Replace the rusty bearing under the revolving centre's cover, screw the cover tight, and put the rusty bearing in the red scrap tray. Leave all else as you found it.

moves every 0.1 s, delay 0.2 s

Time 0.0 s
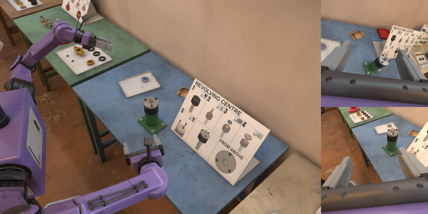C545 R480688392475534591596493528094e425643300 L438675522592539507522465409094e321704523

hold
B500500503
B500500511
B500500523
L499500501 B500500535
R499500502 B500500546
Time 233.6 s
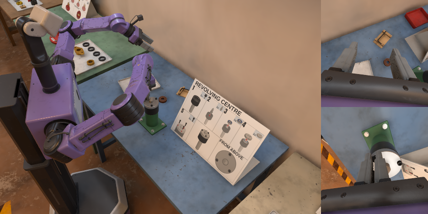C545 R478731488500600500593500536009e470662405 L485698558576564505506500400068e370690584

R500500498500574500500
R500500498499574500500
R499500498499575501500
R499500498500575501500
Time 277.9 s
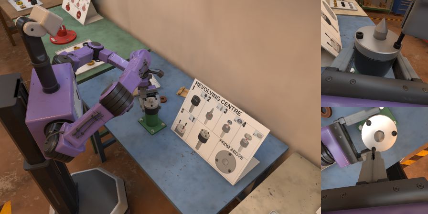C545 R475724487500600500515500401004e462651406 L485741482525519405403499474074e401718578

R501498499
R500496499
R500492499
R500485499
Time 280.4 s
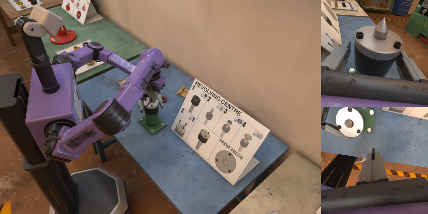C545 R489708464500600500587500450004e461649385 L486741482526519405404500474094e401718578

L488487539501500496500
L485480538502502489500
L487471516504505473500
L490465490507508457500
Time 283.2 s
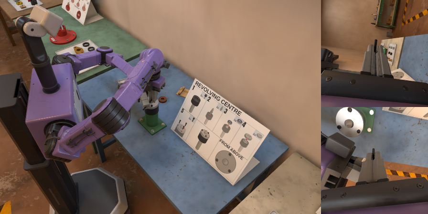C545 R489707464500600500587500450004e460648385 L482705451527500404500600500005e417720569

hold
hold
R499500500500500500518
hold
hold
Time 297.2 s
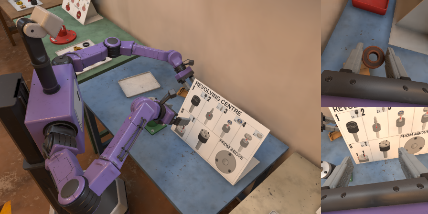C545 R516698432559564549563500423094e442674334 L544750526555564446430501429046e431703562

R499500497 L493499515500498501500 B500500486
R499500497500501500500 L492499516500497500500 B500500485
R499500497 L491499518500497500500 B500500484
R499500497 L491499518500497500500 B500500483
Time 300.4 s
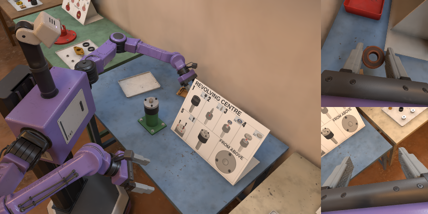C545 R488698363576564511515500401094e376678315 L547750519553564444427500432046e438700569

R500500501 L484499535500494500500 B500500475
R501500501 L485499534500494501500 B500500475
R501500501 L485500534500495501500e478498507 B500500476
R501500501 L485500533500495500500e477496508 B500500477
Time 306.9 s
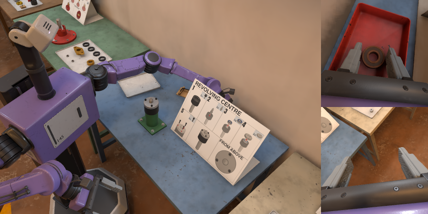C545 R464698338576564493490500400094e341672320 L593767487555564447431500428064e484704529

L500494500
L500484500
L498471502
L494461506
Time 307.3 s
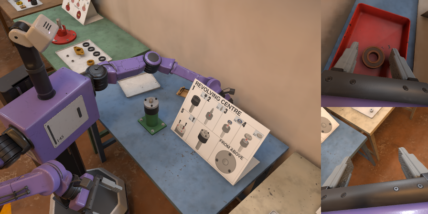C545 R464698338576564493490500400094e341672320 L593766487555564447431500428064e484704529

L485459517
L473465530
L462474542
L457480548500500500500
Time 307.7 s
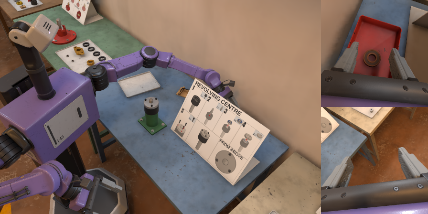C545 R464698338576564493490500400094e341672320 L590753490556564447431500427064e481699534

L455481549
L454480548
L453478546
L452476544e448505525
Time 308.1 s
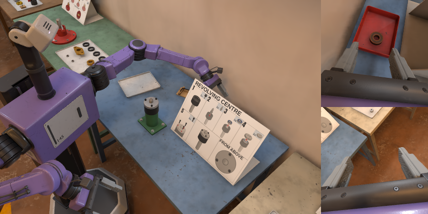C545 R464698338576564493490500400094e341672320 L576746506556564448432501427064e466699549

L451473541
L450470538
L450467534
L451466531
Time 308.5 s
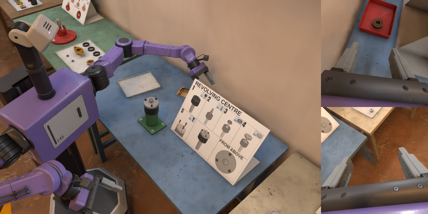C545 R464698338576564493490500400094e341672320 L559737521556564448432501427064e447701559

L454469528e458497506
L459472525
L469479519
hold
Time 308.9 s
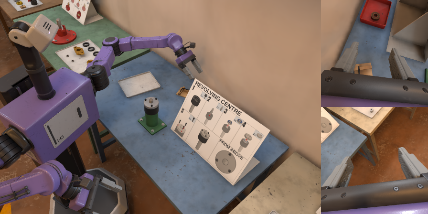C545 R464698338576564493490500400094e341672320 L543726532557564448432501427064e431702563

hold
L500499500
hold
hold
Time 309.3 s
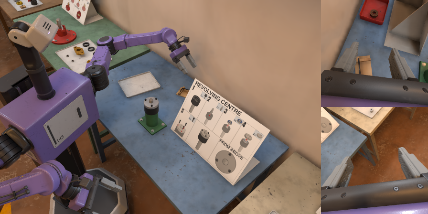C545 R464698338576564493490500400094e341672320 L537722536556564448432500427064e424701563

hold
hold
hold
hold
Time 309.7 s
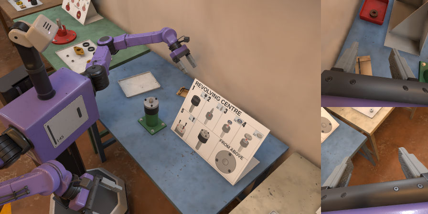C545 R464698338576564493490500400094e341672320 L537722536556564448431500427064e424701563

hold
hold
hold
hold
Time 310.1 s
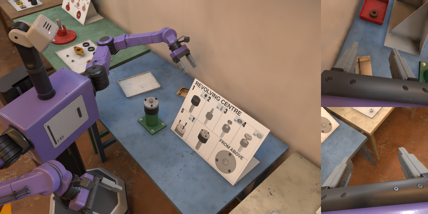C545 R464698338576564493490500400094e341672320 L537722536556564448431500427064e424701563

hold
hold
hold
hold
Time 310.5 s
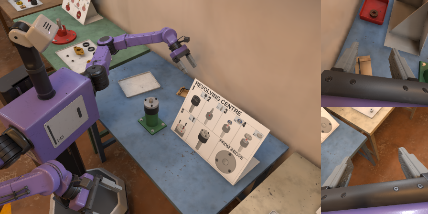C545 R464698338576564493490500400094e341672320 L537722536556564448431500427064e424701563

done
